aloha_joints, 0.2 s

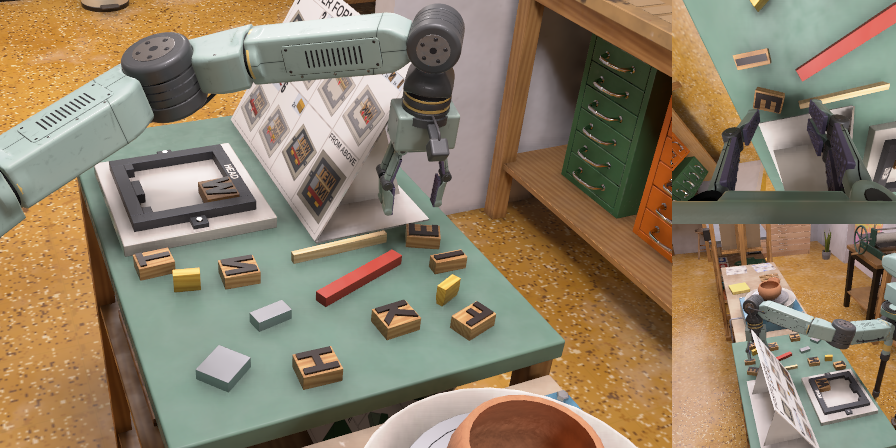R joints -23 106 84 61 84 105 69, 853 -74 88, 2 9 -100, -95 30 1, 62. Torso joints 568. Base. Camera 253 -916 713, 41 73 -55, 88 -47 4
[-0.399, 1.846, 1.471, 1.060, 1.459, 1.831, 1.203, 0.52, 0.568, 0.000, 0.000, 0.000]

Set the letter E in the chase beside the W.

[-0.352, 1.829, 1.495, 0.961, 1.509, 1.789, 1.474, 0.52, 0.568, 0.000, 0.000, 0.000]
